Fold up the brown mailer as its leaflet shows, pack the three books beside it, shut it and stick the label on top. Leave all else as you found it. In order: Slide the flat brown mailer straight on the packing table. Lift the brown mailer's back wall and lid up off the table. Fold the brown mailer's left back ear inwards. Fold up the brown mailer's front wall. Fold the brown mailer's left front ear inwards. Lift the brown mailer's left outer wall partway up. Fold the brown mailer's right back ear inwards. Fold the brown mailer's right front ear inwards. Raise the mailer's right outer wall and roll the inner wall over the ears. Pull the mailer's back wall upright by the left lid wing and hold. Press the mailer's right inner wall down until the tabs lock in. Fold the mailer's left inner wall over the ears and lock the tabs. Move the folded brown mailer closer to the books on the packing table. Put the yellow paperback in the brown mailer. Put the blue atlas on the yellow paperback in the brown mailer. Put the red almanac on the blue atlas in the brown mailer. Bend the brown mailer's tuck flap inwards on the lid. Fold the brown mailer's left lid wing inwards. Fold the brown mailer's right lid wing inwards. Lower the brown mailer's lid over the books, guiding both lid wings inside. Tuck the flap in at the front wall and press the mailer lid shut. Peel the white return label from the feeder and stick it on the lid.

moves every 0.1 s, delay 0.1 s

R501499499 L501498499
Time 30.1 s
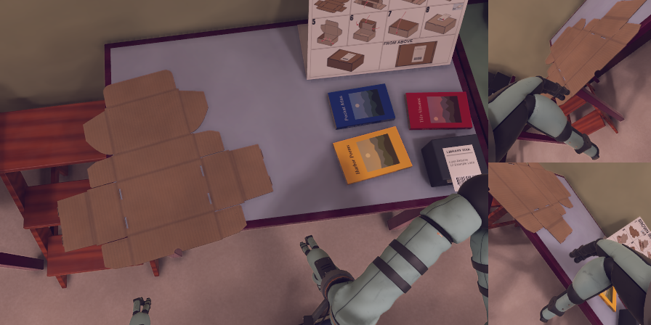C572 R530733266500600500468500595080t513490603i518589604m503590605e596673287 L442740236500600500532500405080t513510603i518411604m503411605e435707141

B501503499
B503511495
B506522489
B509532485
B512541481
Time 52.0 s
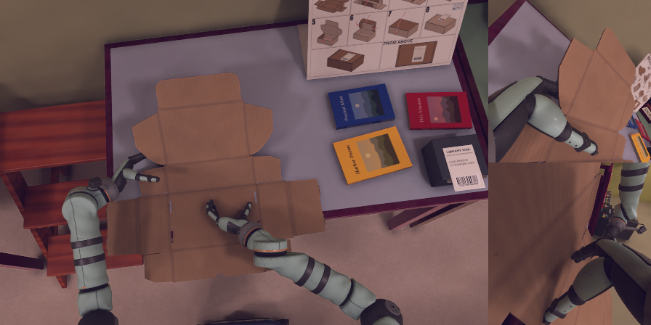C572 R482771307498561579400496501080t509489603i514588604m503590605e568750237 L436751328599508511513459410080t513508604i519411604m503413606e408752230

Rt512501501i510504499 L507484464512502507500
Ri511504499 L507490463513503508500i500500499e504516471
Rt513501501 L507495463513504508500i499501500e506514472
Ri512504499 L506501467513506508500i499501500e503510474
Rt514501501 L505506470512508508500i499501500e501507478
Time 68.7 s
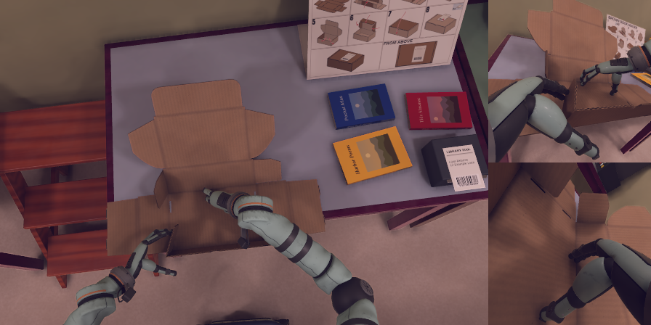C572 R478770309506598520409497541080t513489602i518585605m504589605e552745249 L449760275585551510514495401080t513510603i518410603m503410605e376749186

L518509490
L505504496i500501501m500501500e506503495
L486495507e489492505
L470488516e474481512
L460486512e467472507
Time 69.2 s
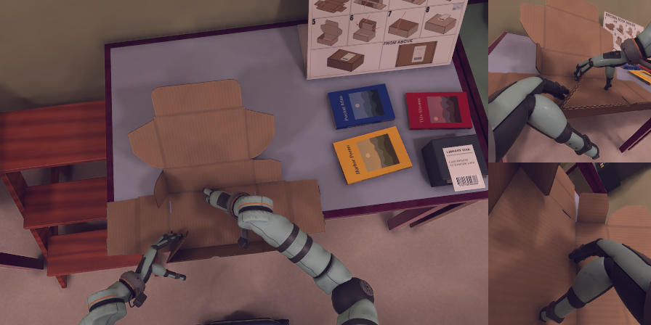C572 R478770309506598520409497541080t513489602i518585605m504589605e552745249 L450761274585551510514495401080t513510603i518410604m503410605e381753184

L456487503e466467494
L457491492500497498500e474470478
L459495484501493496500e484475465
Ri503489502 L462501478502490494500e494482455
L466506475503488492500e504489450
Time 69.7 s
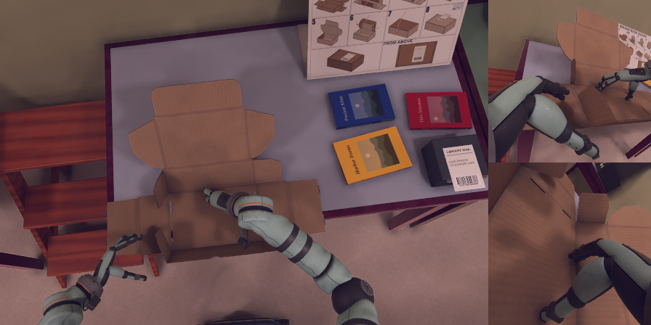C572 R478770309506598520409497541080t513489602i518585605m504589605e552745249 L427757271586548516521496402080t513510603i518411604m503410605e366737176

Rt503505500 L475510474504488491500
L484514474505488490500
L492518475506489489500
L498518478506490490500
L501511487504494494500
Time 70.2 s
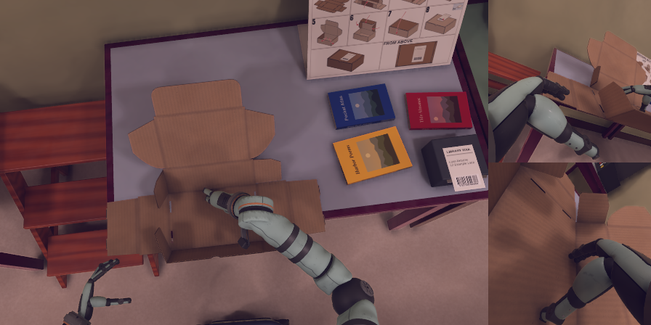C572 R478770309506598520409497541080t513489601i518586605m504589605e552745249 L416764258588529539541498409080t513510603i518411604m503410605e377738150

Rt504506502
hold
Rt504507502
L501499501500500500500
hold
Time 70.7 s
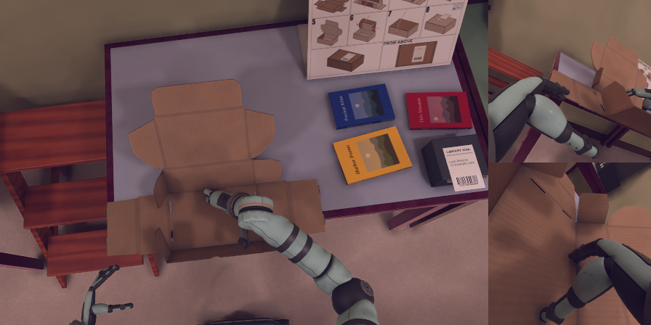C572 R478770309506598520409497541080t513489602i518585605m504589605e552745249 L416765256587525543544499410080t513510603i518411604m503410605e387743145

Rt504508502i503488502
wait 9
Ri502488503
Rt504507502
Rt504507501
hold
Rt504507501i503489502
hold
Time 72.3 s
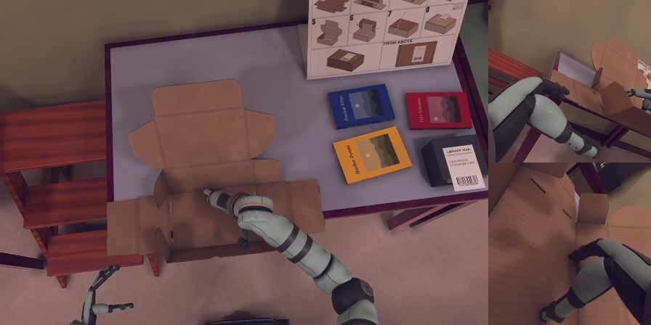C572 R478770309506598520409497541080t513489602i517585605m504589605e552745249 L416765256587524543544499410080t513510603i518411604m503410605e388743145

Rt504506501
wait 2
L500520503
L500537506
L500526514500499500500
L499509522500498500500
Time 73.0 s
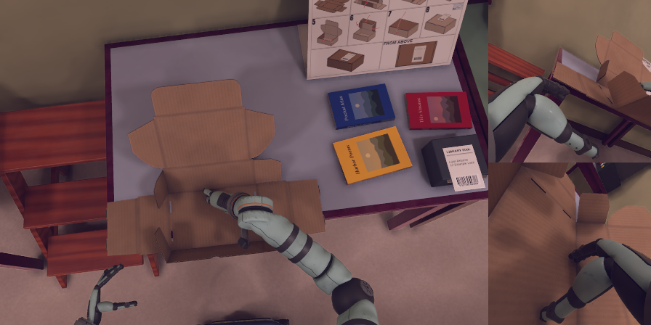C572 R478770309506598520409498541080t513489602i517585605m504589605e552745249 L416775257587524543545499410080t513510603i518411604m503410605e394748147

L498501525499498500500
L499497524499499501500
L499483516497503505500
L499468506493508509500
L502463502493510510500e430443523
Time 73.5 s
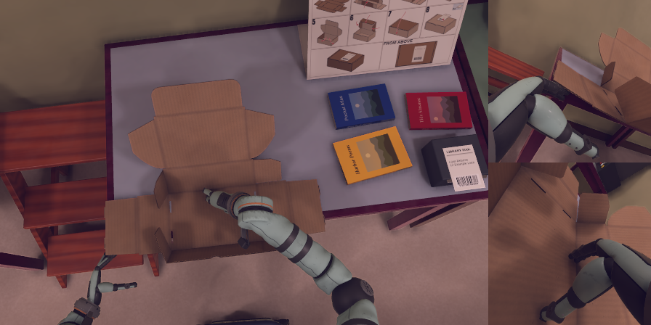C572 R478770309506598520409498541080t513489602i518585605m504589605e552745249 L415771268586530540543498410080t513510603i518411604m503410605e385749157

L505465503494510511500e452452524
Rt504506501 L508469505494510512500e472469522
L511472506494509512500e482480522
L511473507494509512500e484481525
L512474507494509512500i501500500e484478530
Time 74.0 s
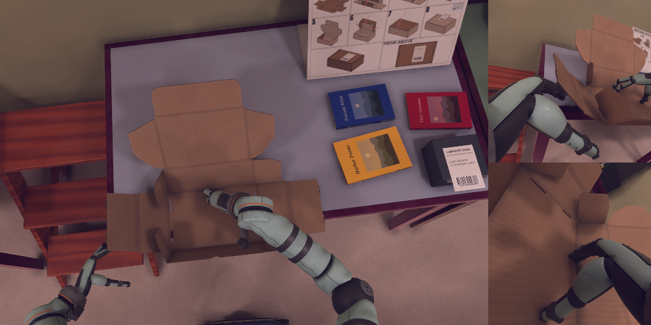C572 R478770309506598520409497541080t513489602i517585605m504589605e552745249 L419755269583552520526495404080t513510603i517411604m503410605e360727169

L518474509495509512500
L524476511497509512500
L532479515498509510500
L538483518498509508500
L540491520498507507500i502499500
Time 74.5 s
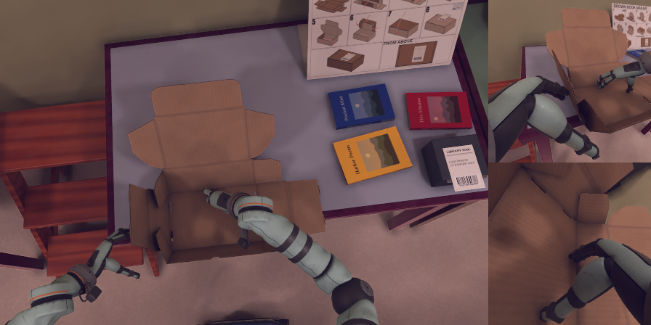C572 R478770309506598520409497541080t513489602i518585605m504589605e552745249 L431743275571570502511492401080t513510603i517411604m503410605e355718191

L540498521498505506500e521518553
L538503519497503505500
L533506515496501504500
L521506509497500502500
L510501503499500502500
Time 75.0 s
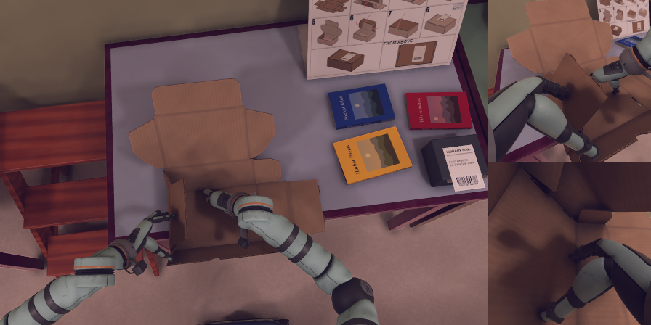C572 R478770309506598520409497541080t513489602i518585605m504589605e552745249 L450744284564577494506487401080t513510603i518411604m503411605e365725218

L499487499502504506500
L490473497504508511500i500499500
L481466495505510513500
L474465494506512512500i499500500
L475469494506514510500
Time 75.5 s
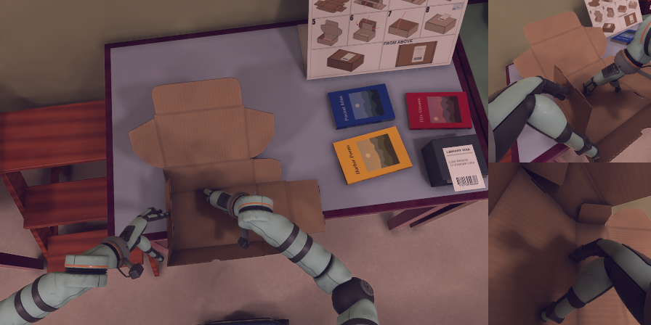C572 R478770309506598520409497541080t513489602i518585605m504589605e552745249 L444733282549587493496494400080t513510603i518411604m503411605e362714223

L481474499506514508500
L498484515505512508500e506495515
L516493531504510510500
L525500538503509512500
L527503536504508513500
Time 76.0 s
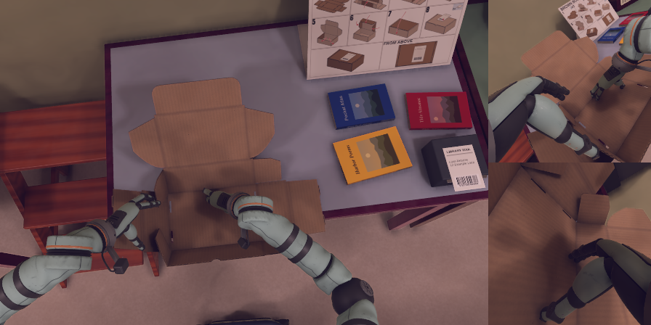C572 R478770309506598520409497541080t513489602i518585605m504589605e552745249 L441724287533594492476500403080t513510603i518410604m503411605e362705228

L522509525506505514500
Rt503506501 L515515514507503515500
R502512499 L511519508507503516500
L510520505508503516500
L510520503508503516500
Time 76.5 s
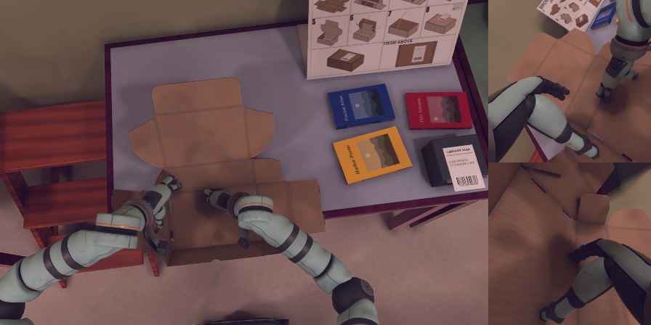C572 R478770309506598520409498541080t513489602i518585605m504589605e552745249 L450732300502600501465501406080t513510603i518410604m503411605e376707245

L510521503507502516500
L509523503507502516500
L508525503507502514500
L506533502505502510500
L503542501502501505500
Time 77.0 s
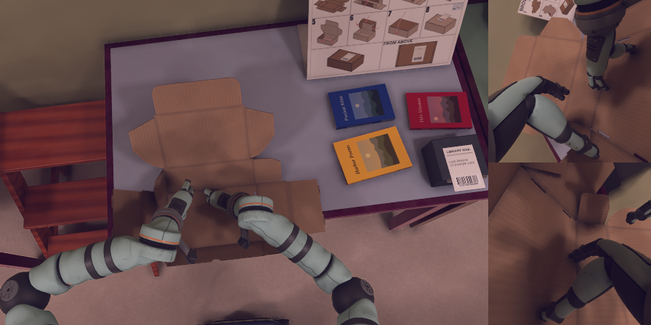C572 R478770309506598520409498541080t513489602i518586605m504589605e552745249 L454745302474595515460503408080t513510603i518410604m503411605e385712250

L501545500
L501542500
L500533500
L500523500
L500518500
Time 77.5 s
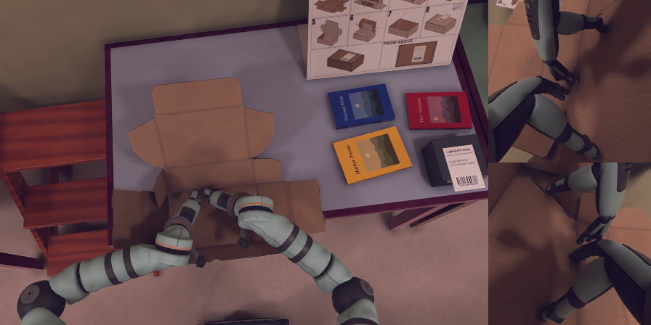C572 R478770309506598520409498541080t513489602i518586605m504589605e552745249 L455766302471595516460503409080t513510603i518410604m503411605e388724247

L500515500
L500509500
hold
Lt504499501i502501500
Lt505499501
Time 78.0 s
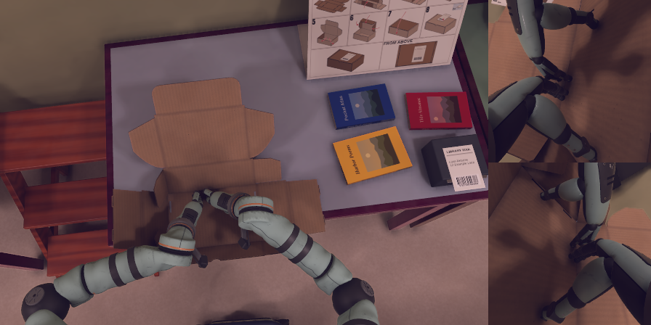C572 R479770309506598520409498541080t513490602i518586605m504589605e552745249 L455770302471595515460502409080t509511603i516410604m503411605e389726246

Lt506499501
Li503502501
Lt507498501
Rt504504501 Lt508498501
Li503503501
Lt509497501i503503501
Li503503501
Lt509496502
Lt510496502i503504501
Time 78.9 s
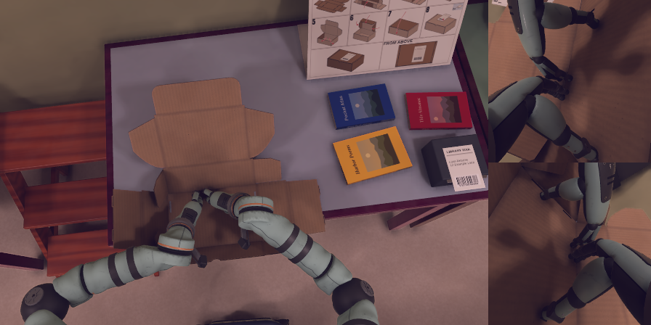C572 R478770309506598520409497541080t513490602i518585605m504589605e552745249 L455770302471595516459503409080t511512602i517410603m503411605e389726246

hold
Rt504504500 L499508500500500500500t510495501
Lt510495502i503506502
Li503508502
Lt511494502i503509503
Rt504504501 Li502511503
Li502513503
Lt512493502i502514503
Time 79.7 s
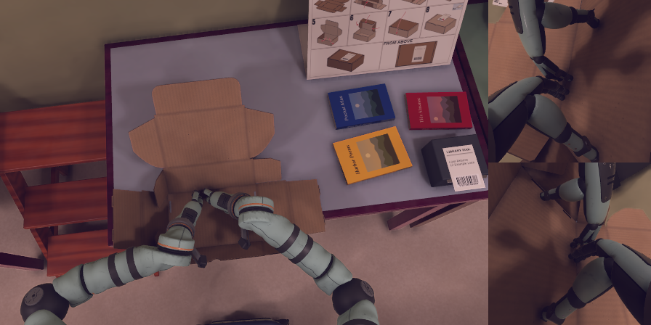C572 R478770309506598520409497541080t513490601i518585605m504589605e552745249 L455770302471594516459503409080t511512602i518410604m503411605e389726246

Rt504505501i502489502 Li502516504
Lt512492503
Rt504505501 Lt512491503
hold
R502507501 Lt512490503
R503490501499500499500
R504473501498501501500t504505501 Lt512490503
R509471501496504504500t499498501i500502500 Lt512489503
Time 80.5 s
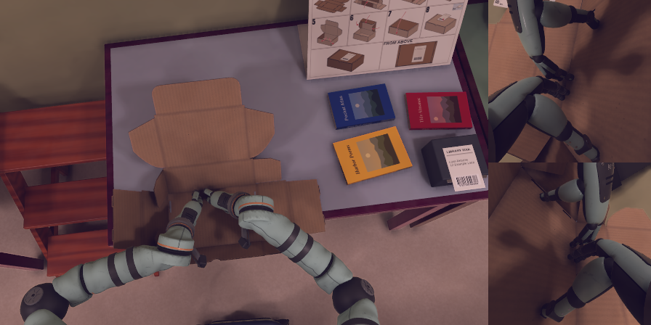C572 R479768309507598519409498541078t515493602i519579607m504589605e553744250 L455770302472594517459504409080t512513602i518412604m503411605e389726246

R515481500493507507500t497496501i499512498
R520491501490509508500t497495500i498513497e511501495 Lt511488503
R522496502489509509500t498498500e511503494 Li501514503
R523497502489510509500 Lt511487503
R523497502489510509500
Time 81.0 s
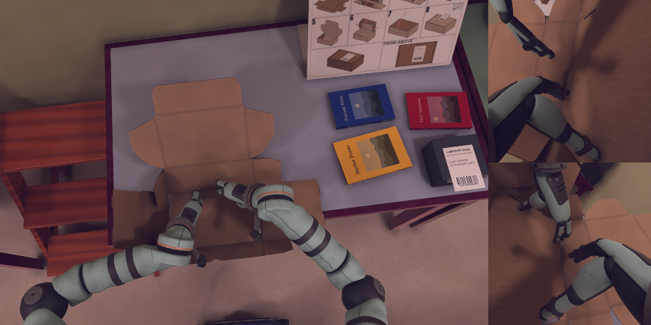C572 R487759309495600505415494553080t514490603i518588605m504589605e558743250 L455770302472594517459504409080t513513602i518412604m503411605e389726246

R522498502488510509500 Lt511486504
R522498502488510509500
R522498502489510510500
R522498502489510510500 Lt511486504
R522498502489510509500 Lt511486504
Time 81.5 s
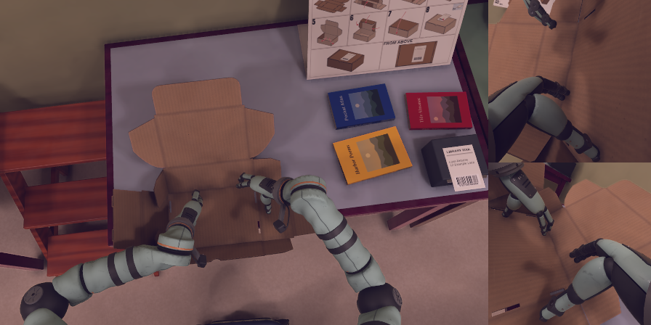C572 R499757310476596486429493570080t513490603i518589604m504589605e567744246 L455770302472594516459503409080t513512603i518412604m503411605e389726246

R522498501489510509500
R521499502489510509500e509503491 Lt511486504
R519500502490510509500 Lt511485504
R518500502491511510500
R517501502492511510500
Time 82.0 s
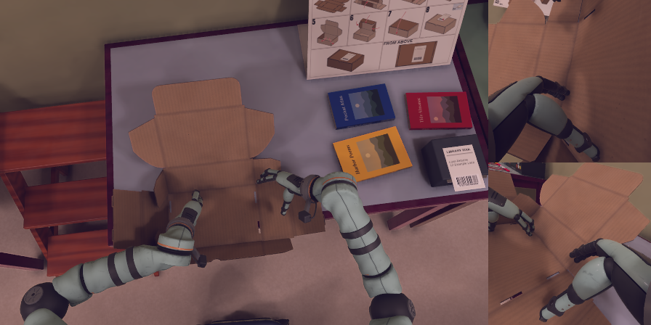C572 R510756310456586473445497583080t513490603i518589604m504589605e573745241 L455770302472594517459504409080t513512603i518412604m503411605e389726245

R514503502493512510500
R512503502494513511500
R511504502495513511500 Lt511484504
R511505502495512511500
R510505502495513511500
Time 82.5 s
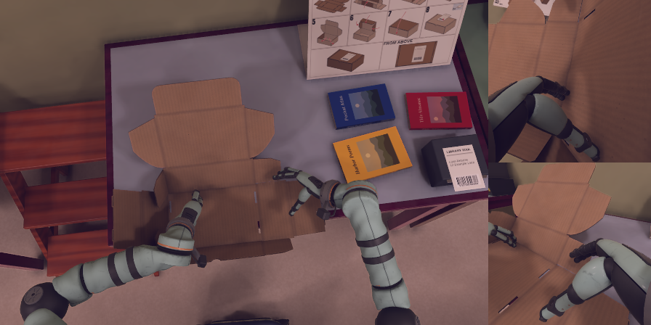C572 R518757312433570477466499594080t513490603i518589604m504589605e576749233 L455770302471594516459503409080t513511603i518412604m503411605e389726245

R509504503495513510500
R509505505496512510500e492510488 Lt511484503
R507507509496511509500e489509493
R501511521497508506500
R493513530499504503500 Lt511483503
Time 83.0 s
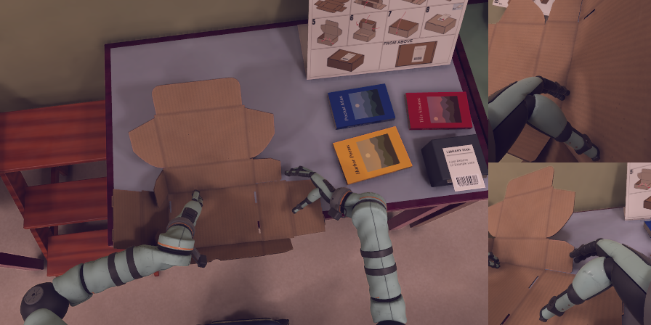C572 R522759314417555487487503599080t513490603i518589604m504589605e574754226 L455770302471594516459503409080t513511603i518412604m503411605e389726246

R480511524 L498509499
R471506510
R479498490 Lt511483504
R491491473
R494486466e507510475 Lt511482504
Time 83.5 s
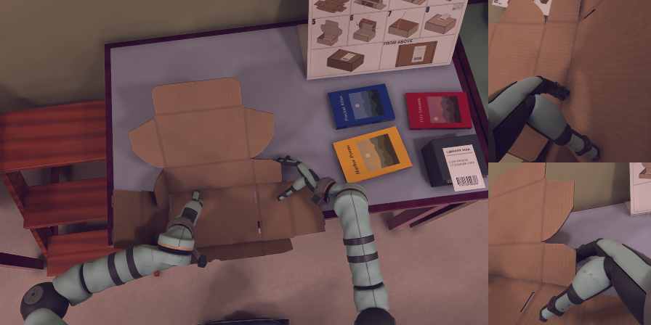C572 R514764322415551491492504600080t513490603i517589604m504589605e566755231 L455770302471594516459503409080t513511603i518412604m503411605e389726246

R491483467e505509477
R482484471e499507484
R473488477
R466495486
R463503494i501498501 Lt510483504
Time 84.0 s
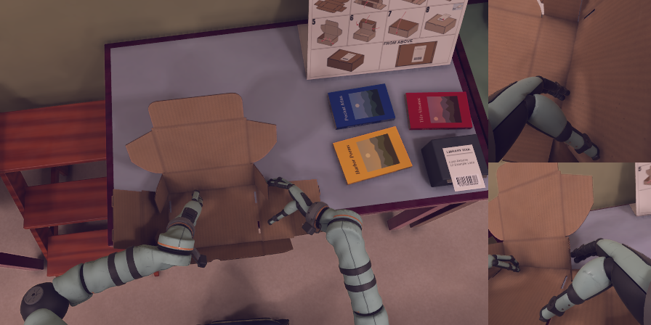C572 R506757305415552492493504600080t513490603i517590604m504589605e567759220 L455770302471594516459503409080t513511603i518412604m503411605e389726246

R465511502
R476513505i501498501
R503501499
R528489492e518499493 Lt510483503
R539488490i500501500m500501500e526497489
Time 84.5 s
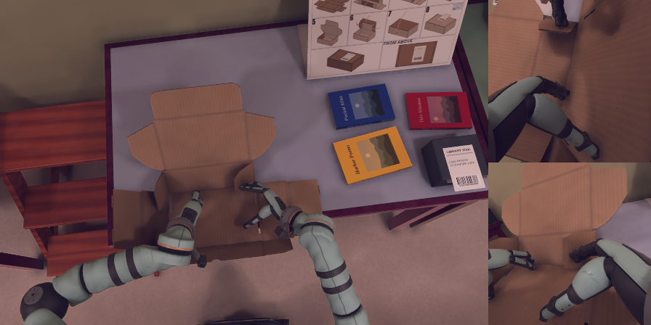C572 R494759304415552491492504600080t513490603i518588605m504589605e560761221 L455770302472595516459503409080t513510603i518412604m503411605e389726246

R541491489e529495487
R539495484e528496481 Lt510483503
R535500477e525497473 Lt510483503
R529503470e521498466
R525505465e517498461
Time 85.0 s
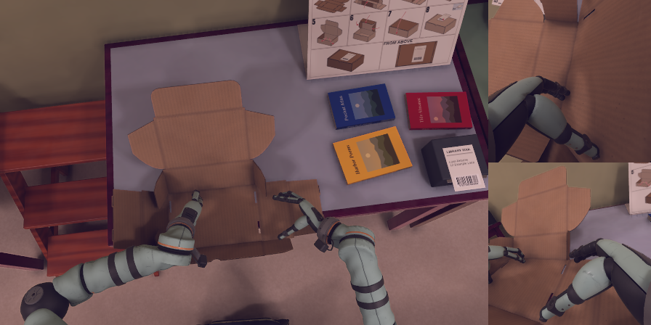C572 R515756296415552491492504600080t513490603i518588605m504590605e574760210 L455770302471594516459503409080t513510603i518412605m503411605e389726246

R524506463e515497458
R521506467e512496462
R512503481e506497478
R503501494
hold
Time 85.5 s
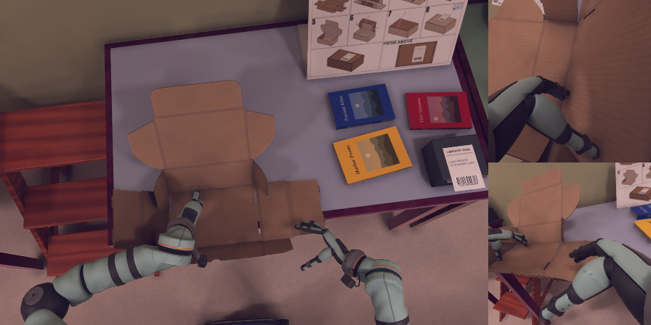C572 R527759279415552492492504600080t513490603i518588605m504590605e581758191 L455770302471594516459503409080t513510603i518412605m503411605e389726246

R499499501499500500500
R499499501
hold
R499499500 Lt509484504
hold
